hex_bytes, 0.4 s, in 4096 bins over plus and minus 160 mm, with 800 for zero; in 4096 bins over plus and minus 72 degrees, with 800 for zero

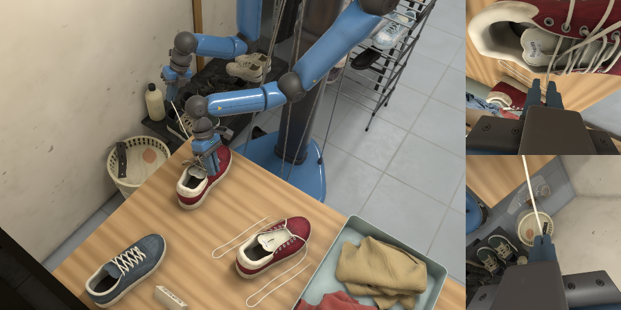R -209 1066 1036, -30 93 -20, -81 -36 -46, 3. L -45 1110 746, 22 87 -44, 54 27 79, 13. Base. Camera 2039, 1 81 59, 100 -2 0

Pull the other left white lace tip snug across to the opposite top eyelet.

800800800800800800FFF93E80F7ED8118C6859DCD800800800
